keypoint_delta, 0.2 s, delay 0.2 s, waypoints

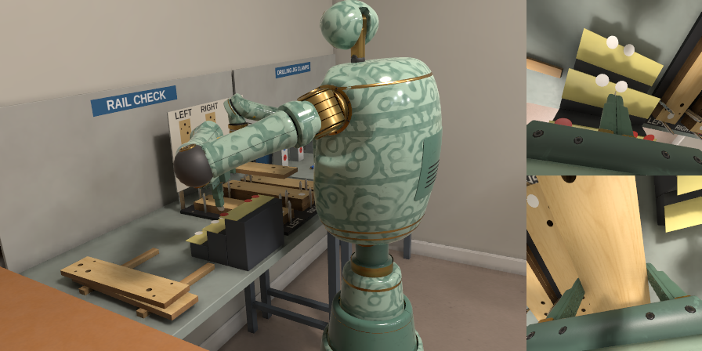R -105 435 1562, 0 100 0, -55 0 -84, 91. L -159 465 1286, 7 99 16, 39 -17 91, 0. Base. Camera 623, -2 29 96, 100 6 0

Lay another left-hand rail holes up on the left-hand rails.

R480560500496500491504500509 L529503518500492524504496524 B500500500
